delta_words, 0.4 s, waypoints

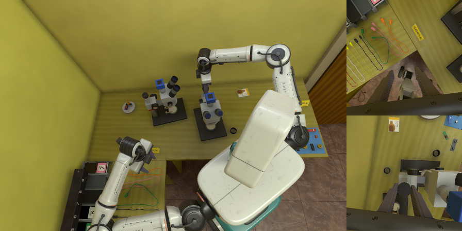R 31 975 660, 0 100 0, 6 0 -100, 36. L -258 912 225, 0 100 0, 43 0 90, 60. Base. Camera 1240, -14 88 45, 99 16 0

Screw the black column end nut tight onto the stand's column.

R right 1 away 1 tipaway 0 open 15 L right 0 tipaway 0 B500500500
